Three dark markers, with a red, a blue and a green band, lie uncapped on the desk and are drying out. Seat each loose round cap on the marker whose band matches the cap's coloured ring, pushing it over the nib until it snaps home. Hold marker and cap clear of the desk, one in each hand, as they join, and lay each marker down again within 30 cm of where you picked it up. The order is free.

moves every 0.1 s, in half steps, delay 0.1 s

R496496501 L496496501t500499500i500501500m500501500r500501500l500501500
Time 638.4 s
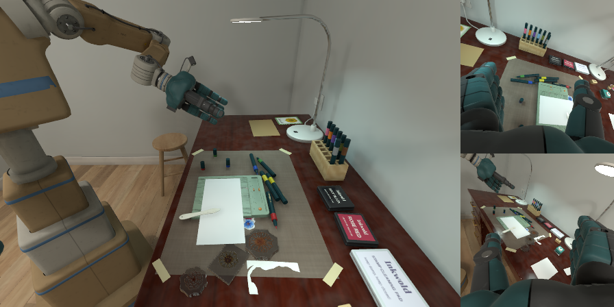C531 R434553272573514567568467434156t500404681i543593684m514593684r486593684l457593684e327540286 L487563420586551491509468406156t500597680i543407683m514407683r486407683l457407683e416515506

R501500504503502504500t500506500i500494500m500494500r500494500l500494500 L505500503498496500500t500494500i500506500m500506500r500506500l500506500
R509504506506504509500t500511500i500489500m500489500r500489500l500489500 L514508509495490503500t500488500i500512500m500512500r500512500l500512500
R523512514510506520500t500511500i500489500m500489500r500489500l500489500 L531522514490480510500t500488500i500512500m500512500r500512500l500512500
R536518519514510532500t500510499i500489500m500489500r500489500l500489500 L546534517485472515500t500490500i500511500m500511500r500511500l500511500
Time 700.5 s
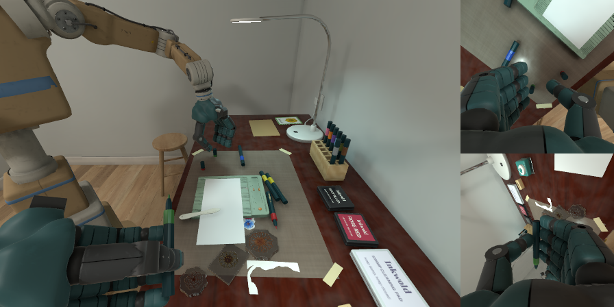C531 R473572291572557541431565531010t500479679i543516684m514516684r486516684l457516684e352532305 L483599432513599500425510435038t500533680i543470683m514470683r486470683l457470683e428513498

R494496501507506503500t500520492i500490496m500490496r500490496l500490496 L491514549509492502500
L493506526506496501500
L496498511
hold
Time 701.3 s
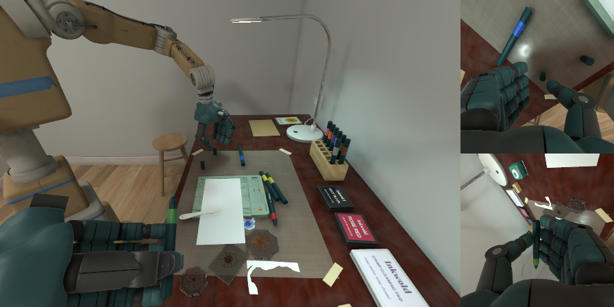C531 R473572291572556540431560540010t500479680i543515683m514515683r486515683l457515683e352533305 L481604444510599508428513432038t500533680i543470683m514470683r486470683l457470683e425511501

L495520495t500498500i500501500m500501500r500501500l500501500
L495528495502498500500t500495499i500502500m500502500r500502500l500502500
L495530497t500488496i500505499m500505499r500505499l500505499
L496528499t500499500i500500501m500500501r500500501l500500501
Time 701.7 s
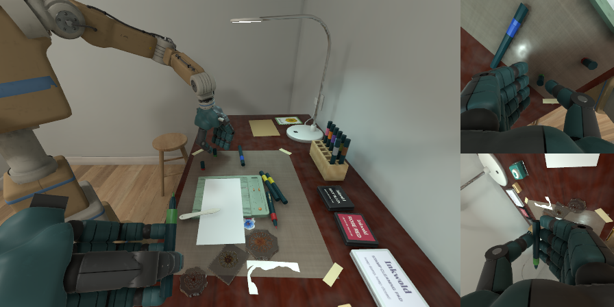C531 R473572291572556540431560540010t500479680i543515683m514515683r486515683l457515683e352533305 L481610443508599509428512431032t500530680i543472683m514472683r486472683l457472683e423520499

L496518501t500494499i500503500m500503500r500503500l500503500
L498508498t500505502i500499501m500499501r500499501l500499501
L498500500
Li500499500m500499500r500499500l500499500
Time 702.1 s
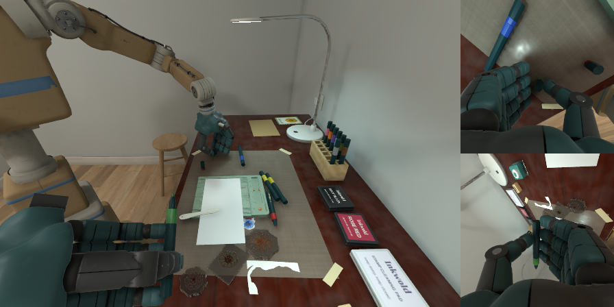C531 R473572291572556540431560540010t500479680i543515683m514515683r486515683l457515683e352533305 L481614443508599509428512432027t500527679i543473684m514473684r486473684l457473684e421527497

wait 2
Lt500498500i500503500m500503500r500503500l500503500
Lt500496500i500505500m500505500r500505500l500505500
hold
Lt500496500i500505500m500505500r500505500l500505500
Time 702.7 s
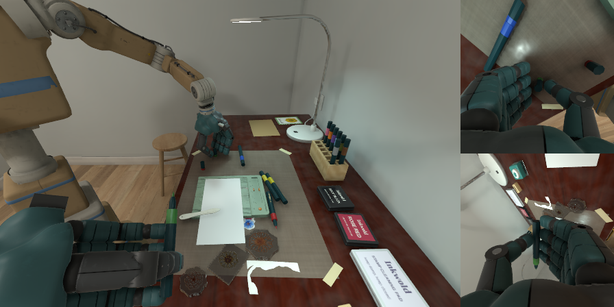C531 R473572291572556540431560540010t500479680i543515683m514515683r486515683l457515683e352533305 L481614443509599509428512431026t500528680i543476683m514476683r486476683l457476683e421527497

Lt500496500i500505500m500505500r500505500l500505500
Lt500496500i500505500m500505500r500505500l500505500
Lt500496500i500505500m500505500r500505500l500505500
Lt500496500i500505500m500505500r500505500l500505500
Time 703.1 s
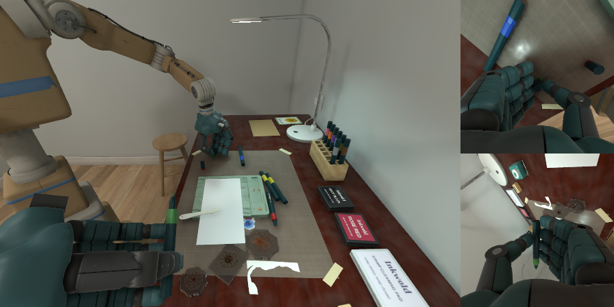C531 R473572291572556540431560540010t500479680i543515683m514515683r486515683l457515683e352533305 L481614443509599509428512431015t500523680i543483683m514483683r486483683l457483683e421527497

Lt500496500i500505500m500505500r500505500l500505500
Lt500496500i500505500m500505500r500505500l500505500
Lt500501500i500505500m500499500r500505500l500505500
Li500505500m500499500r500505500l500505500
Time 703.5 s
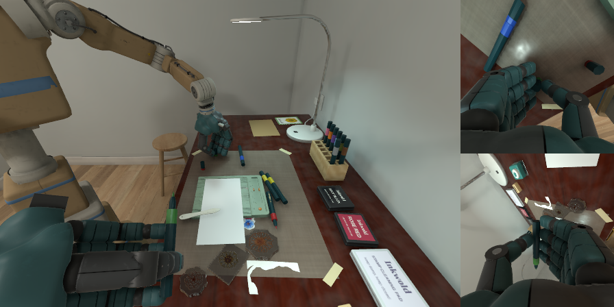C531 R473572291572556540431560540010t500479680i543515683m514515683r486515683l457515683e352533305 L481614443509599509428512431008t500521680i543487684m514487684r486487684l457487684e421527497

Lt500499500i500501500m500501500r500501500l500501500
L498494502498500500500t500490496i500503498m500503498r500503498l500503498
L498490502t500481493i500507497m500506497r500507497l500507497
R496494501 L496480501t500476490i500509496m500509496r500509496l500509496
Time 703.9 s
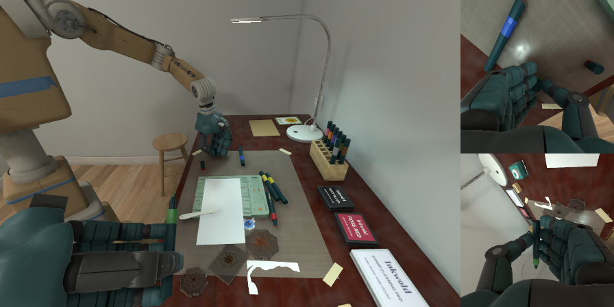C531 R473572291572556540431560540010t500479680i543515683m514515683r486515683l457515683e352533305 L481614443508599508428512431005t500520679i543489683m514489683r486489683l457489683e421526498

L496462501t500479491
L498448500m500509496
L496456501r500509496
L496472501
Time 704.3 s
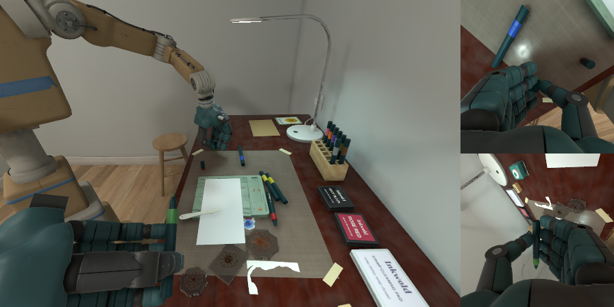C531 R473572291572556541431560540010t500479680i543515683m514515683r486515683l457515683e352532305 L481606443509599508428512431003t500518679i543489683m514489683r486489683l457489683e424518499

R495496503 L496486503
hold
hold
hold
L500488488498502498500
